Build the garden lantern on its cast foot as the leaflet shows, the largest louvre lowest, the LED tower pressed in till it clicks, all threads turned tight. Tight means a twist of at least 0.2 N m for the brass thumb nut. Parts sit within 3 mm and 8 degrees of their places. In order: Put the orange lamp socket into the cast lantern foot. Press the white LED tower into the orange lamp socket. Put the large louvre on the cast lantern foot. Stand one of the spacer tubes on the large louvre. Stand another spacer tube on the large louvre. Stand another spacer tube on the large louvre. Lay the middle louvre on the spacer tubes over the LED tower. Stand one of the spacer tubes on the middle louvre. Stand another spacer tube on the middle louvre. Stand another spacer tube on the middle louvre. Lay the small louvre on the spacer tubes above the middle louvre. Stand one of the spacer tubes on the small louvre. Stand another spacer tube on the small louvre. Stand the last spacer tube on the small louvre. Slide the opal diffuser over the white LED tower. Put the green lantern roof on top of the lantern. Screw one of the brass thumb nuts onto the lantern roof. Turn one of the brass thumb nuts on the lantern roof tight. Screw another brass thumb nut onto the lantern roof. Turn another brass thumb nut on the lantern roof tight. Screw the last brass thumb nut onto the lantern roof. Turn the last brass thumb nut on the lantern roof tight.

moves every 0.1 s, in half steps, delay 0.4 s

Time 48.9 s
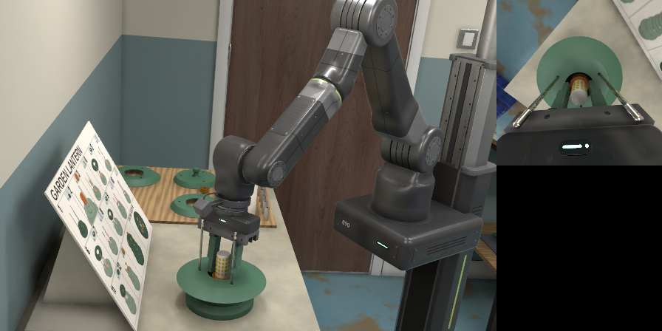C520 R503646508495599491416500554037e562522548

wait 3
R500500502
hold
hold
R500498502
hold
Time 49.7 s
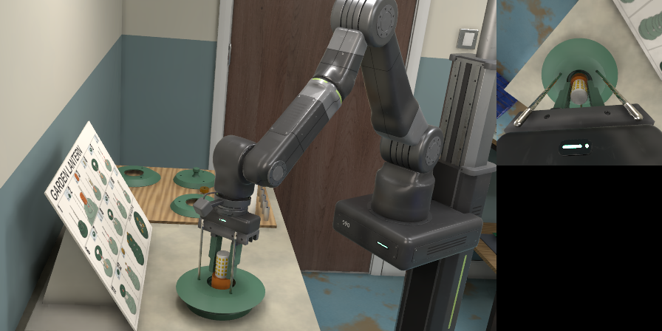C520 R503646508495599491416500554031e562522549

R500494502
R500476502
R500452502
R502426502
R502410502
R502402502
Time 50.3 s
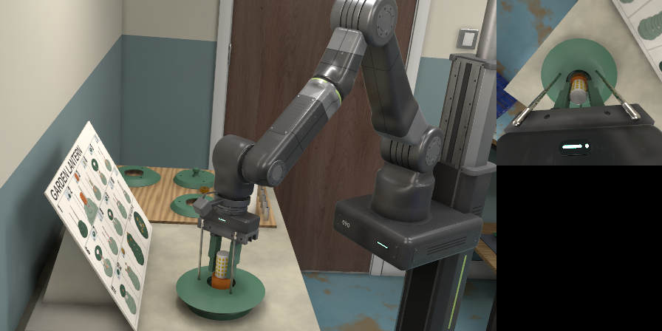C520 R503645508495600492416500554031e562522549

R503406504
R511426517502496500500
R524452537506492497500
R539482569509488495500
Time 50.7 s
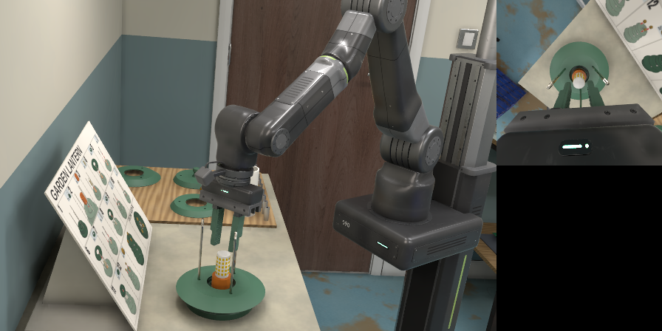C520 R503628508494599491416500554031e567516554

R549506596511484492497
R552522611513482492500
R548530616515480494500
R545536619517480493500
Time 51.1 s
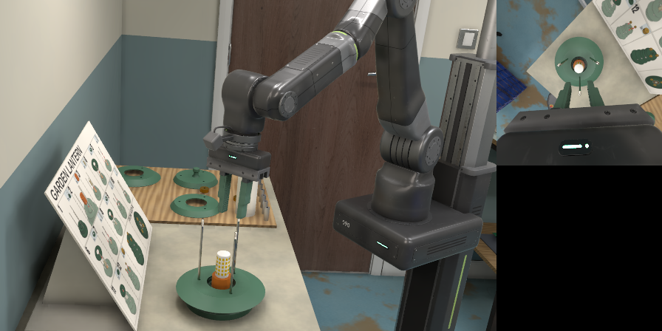C520 R507615513496600494414500551031e574509561

R541538619517480493500
R536540618517480495500
R534542618517480495500
R530542619517480495497
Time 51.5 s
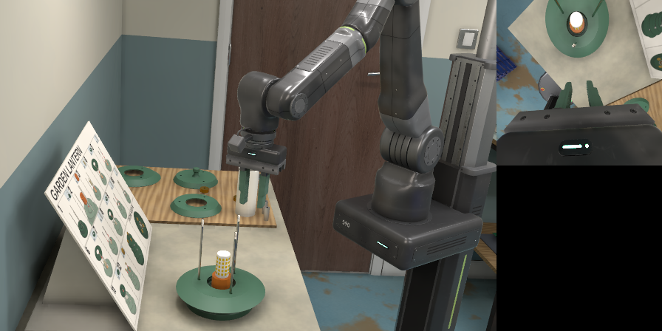C520 R517620537501600503407500538028e578503570

R527542619516480498500
R523544620516480498500
R519544621518480497500
R510544618518482499500
